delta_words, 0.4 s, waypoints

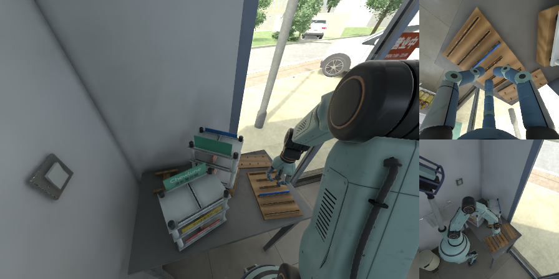R 318 580 386, -1 100 0, -39 0 92, 19, tips 0 -18 146, 15 8 146, -16 9 146. Base. Camera 747, 0 65 76, 100 0 0

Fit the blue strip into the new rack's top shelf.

R right 35 down 98 away 7 cw 17 tipright 1 open 1i500500500m501500500
